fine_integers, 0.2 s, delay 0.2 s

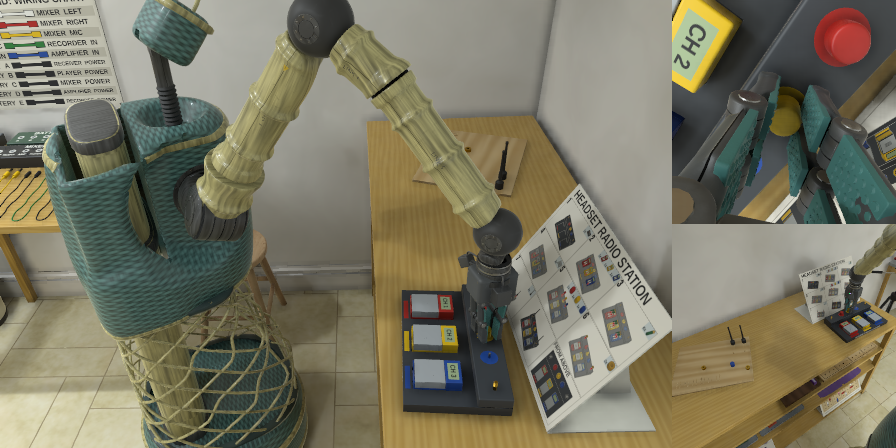R 474 -708 70, -1 -4 -100, 98 -19 0, 18. Base. Camera -113 -1327 901, 33 75 -57, 90 -43 -5
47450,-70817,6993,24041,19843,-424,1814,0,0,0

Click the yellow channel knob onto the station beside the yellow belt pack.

47456,-70780,7033,24042,19844,-418,3031,-4,0,-1
